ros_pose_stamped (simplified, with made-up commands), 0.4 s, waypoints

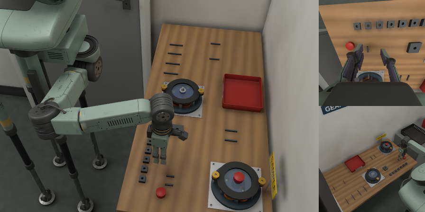R 576 -301 119, 0 0 -100, 6 100 0, 47. Base. Camera 666 -957 1140, -10 65 -76, 99 15 0
pose: {position: {x: 0.5760, y: -0.3005, z: 0.1191}, orientation: {x: -0.032, y: -0.999, z: -0.001, w: 0.001}}
gripper: {position: 0.0468}
base: {forward: 0.0000, left: 0.0000, turn_left: 0.000}

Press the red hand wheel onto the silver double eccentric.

pose: {position: {x: 0.5860, y: -0.3852, z: 0.1102}, orientation: {x: 0.137, y: -0.991, z: 0.000, w: 0.000}}
base: {forward: -0.0001, left: -0.0002, turn_left: 0.000}
